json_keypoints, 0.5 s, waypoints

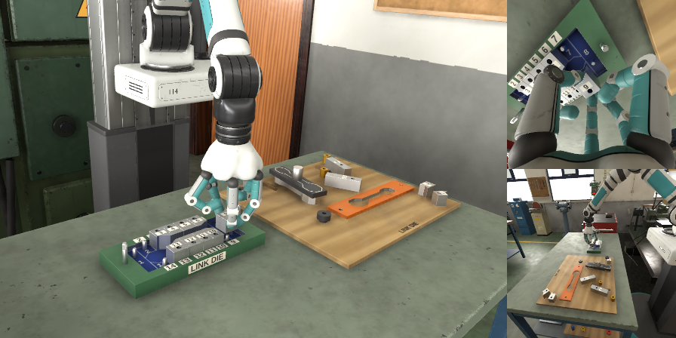R 588 -202 70, -1 2 -100, 100 -3 -1, 21, tips 0 -31 147, 26 -8 108, 8 10 147, -6 10 146, -25 -9 108. Base. Camera 1150 -684 457, -68 64 -36, 67 74 6
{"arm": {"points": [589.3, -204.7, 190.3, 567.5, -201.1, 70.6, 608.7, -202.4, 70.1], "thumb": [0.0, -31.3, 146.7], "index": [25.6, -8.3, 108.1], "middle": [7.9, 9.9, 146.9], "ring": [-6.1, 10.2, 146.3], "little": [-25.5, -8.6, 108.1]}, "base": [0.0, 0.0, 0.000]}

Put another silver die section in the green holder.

{"arm": {"points": [589.1, -206.9, 178.0, 574.8, -203.6, 58.2, 600.8, -204.4, 57.9], "thumb": [0.0, -22.0, 143.1], "index": [25.6, -8.2, 108.5], "middle": [4.4, 4.3, 143.7], "ring": [-2.6, 3.4, 142.1], "little": [-25.5, -8.5, 108.4]}, "base": [-0.2, 0.1, 0.000]}
